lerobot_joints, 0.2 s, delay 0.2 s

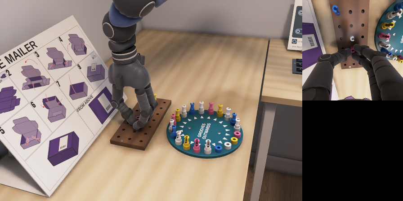R joints 132 17 -130 94 -66 40 -14, 791 -96 39, -6 -3 -100, -99 11 6, 1, tips 0 -14 177, 15 11 179, -15 9 178. Torso joints 313. Base. Camera 477 541 538, 33 -78 -53, -93 -36 -5
{"j1.pos": 132.0, "j2.pos": 17.3, "j3.pos": -129.9, "j4.pos": 94.4, "j5.pos": -65.6, "j6.pos": 40.2, "j7.pos": -13.6, "grip.pos": 1, "thumb_x.pos": 0.0, "thumb_y.pos": -13.6, "thumb_z.pos": 177.0, "index_x.pos": 15.2, "index_y.pos": 10.6, "index_z.pos": 178.8, "middle_x.pos": -15.2, "middle_y.pos": 9.0, "middle_z.pos": 178.2, "t1.pos": 313.3, "forward.pos": 0.0, "left.pos": 0.0, "turn_left.pos": 0.0}

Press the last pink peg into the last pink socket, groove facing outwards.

{"j1.pos": 133.1, "j2.pos": 17.2, "j3.pos": -129.7, "j4.pos": 93.7, "j5.pos": -66.6, "j6.pos": 41.6, "j7.pos": -14.6, "grip.pos": 0, "thumb_x.pos": 0.0, "thumb_y.pos": -8.6, "thumb_z.pos": 175.0, "index_x.pos": 15.2, "index_y.pos": 4.5, "index_z.pos": 175.4, "middle_x.pos": -15.2, "middle_y.pos": 5.3, "middle_z.pos": 176.1, "t1.pos": 313.3, "forward.pos": -0.1, "left.pos": 0.0, "turn_left.pos": 0.0}
